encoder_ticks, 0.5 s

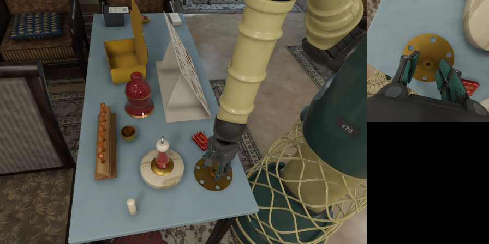R joints 139 -2 7 136 -42 -4 46, 494 -169 38, 0 0 -100, 4 -100 0, 50. Torso joints 584. Base. Camera 850 91 747, -40 -52 -76, -84 53 7
3633,2029,2125,3599,1572,1999,2569,50,584,0,0,2048

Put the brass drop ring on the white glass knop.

3611,2012,2114,3594,1575,2025,2570,50,584,0,0,2048
